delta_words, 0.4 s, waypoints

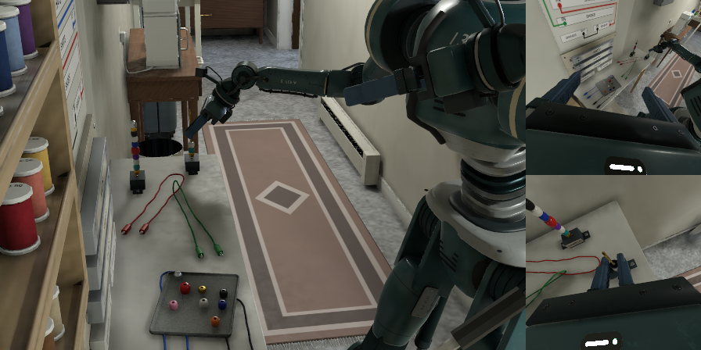R -176 618 1549, -67 74 3, 5 0 100, 15. L 148 233 731, -68 43 60, 69 9 72, 110. Base. Camera 719, 1 43 90, 100 -2 0

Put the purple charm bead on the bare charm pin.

R down 9 tipaway 0 open 15 L right 0 B500500500
